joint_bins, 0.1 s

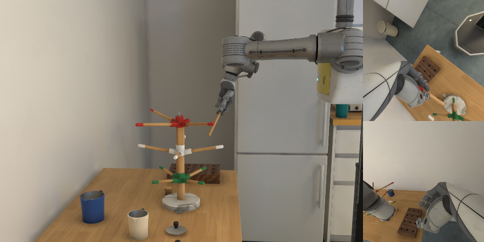R joints -28 86 31 111 -64 48 -159, 465 -401 488, 5 64 -76, 100 -9 -1, 30, tips 15 28 134, 25 73 136, 7 74 135, -11 43 72. L joints 92 9 -85 99 72 -90 6, 525 -132 330, 36 67 -65, -4 70 71, 2, tips 17 -39 134, 25 -56 134, 6 -59 135, -11 -47 60. Torso joints 901. Base. Camera 509 1682 647, 10 -98 -19, -99 -10 -2

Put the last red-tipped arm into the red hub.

128 128 128 128 128 128 128 74 128 128 128 128 128 128 128 128 128 128 128 128 132 130 122 134 128 118 128 0 128 128 128 128 128 128 128 128 128 128 128 128 128 128 128 128
